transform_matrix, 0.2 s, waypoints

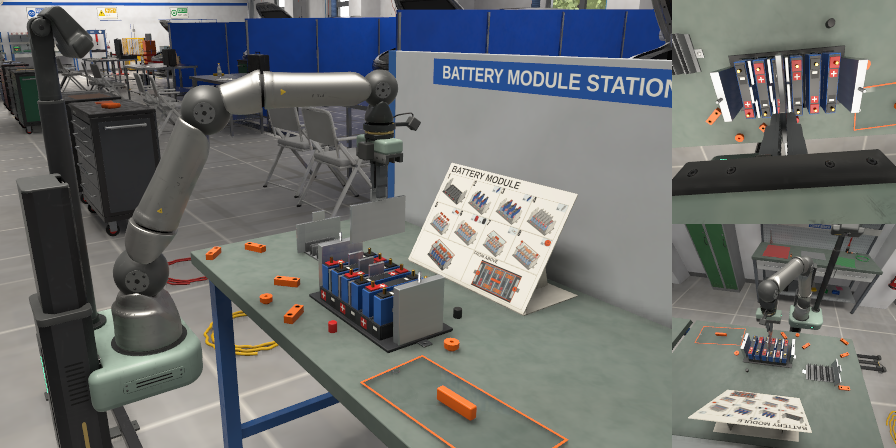R 521 -215 289, 0 1 -100, 0 -100 -1, 6. Base. Camera -237 -1271 634, 50 81 -31, 85 -53 -2
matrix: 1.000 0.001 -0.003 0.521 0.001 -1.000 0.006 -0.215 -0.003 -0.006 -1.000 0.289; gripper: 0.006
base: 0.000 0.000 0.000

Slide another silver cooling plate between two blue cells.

matrix: 1.000 0.000 -0.004 0.512 0.000 -1.000 0.003 -0.254 -0.004 -0.003 -1.000 0.261; gripper: 0.000
